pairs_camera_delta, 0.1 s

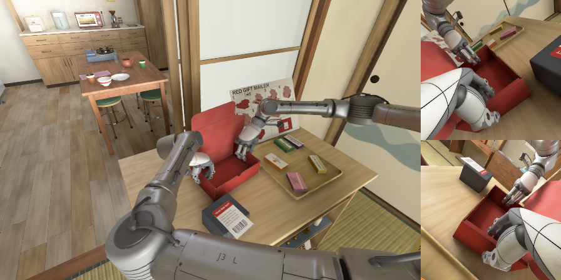R 165 71 924, -2 80 60, -78 37 -51, 24, tips 16 32 133, 26 72 135, 6 71 134, -11 46 62. L -30 156 809, -2 79 61, -81 34 -47, 22, tips 15 -31 134, 25 -69 135, 6 -69 134, -11 -45 63. Base. Camera 667, 1 -80 -60

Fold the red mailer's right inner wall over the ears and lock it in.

R: position x=+7 y=-28 z=-26 rotation rx=+0.0 ry=+0.0 rz=-0.1 grip=+23 thumb thumb_x=-2 thumb_y=-13 thumb_z=+0 index index_x=+0 index_y=+12 index_z=+0 middle middle_x=+0 middle_y=+13 middle_z=+1 ring ring_x=+0 ring_y=-3 ring_z=+7 | L: position x=+1 y=-30 z=-32 rotation rx=+0.2 ry=-0.4 rz=-0.7 grip=+9 thumb thumb_x=-1 thumb_y=+5 thumb_z=+0 index index_x=+0 index_y=-4 index_z=+1 middle middle_x=+1 middle_y=-4 middle_z=+0 ring ring_x=+0 ring_y=+2 ring_z=+7 | base forward=+0 left=+0 turn_left=+0.0
